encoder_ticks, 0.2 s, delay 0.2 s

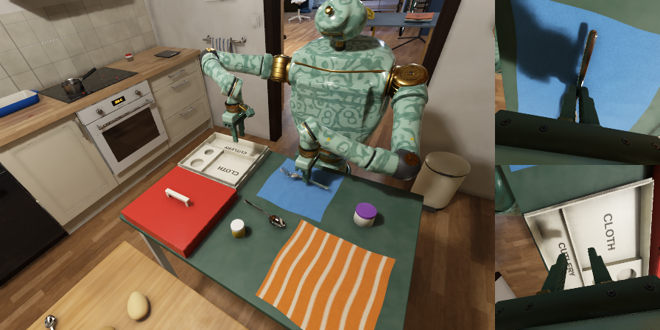R joints 126 64 -112 127 -112 102 -62, 400 -274 133, 1 0 -100, 100 1 1, 35. L joints 72 16 -71 109 120 -137 46, 408 27 33, 0 0 -100, 100 -2 0, 7. Torso joints 281. Base. Camera 1055 260 681, -61 -47 -64, -54 83 -10
3484,2773,773,3490,776,3208,1346,35,2867,2233,1240,3291,3408,487,2568,7,281,0,0,2048

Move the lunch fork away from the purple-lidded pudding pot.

3482,2773,772,3490,775,3207,1346,35,2820,2230,1251,3286,3365,480,2551,31,282,0,0,2048
